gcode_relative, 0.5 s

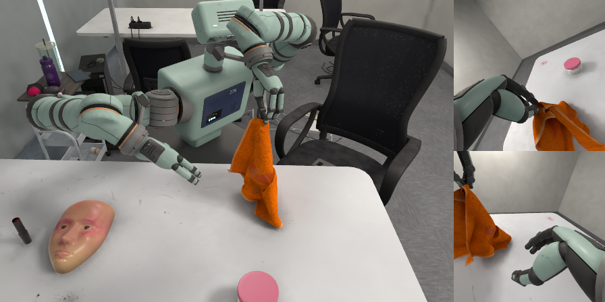R 424 -376 140, 4 57 -82, 100 0 5, 44, tips 13 11 104, 18 67 105, 4 68 105. L 477 -195 218, 11 -18 -98, -99 9 -13, 0, tips 14 -37 103, 19 -48 105, 4 -40 103. Camera 881 -682 603, -59 54 -61, 68 73 0

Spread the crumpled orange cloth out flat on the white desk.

T2 G91 G1 X14.9 Y13.0 Z56.5 A3.2 B-2.5 C-7.7 S0.0
T2 M100 (thumb) -0.1 -1.2 0.0
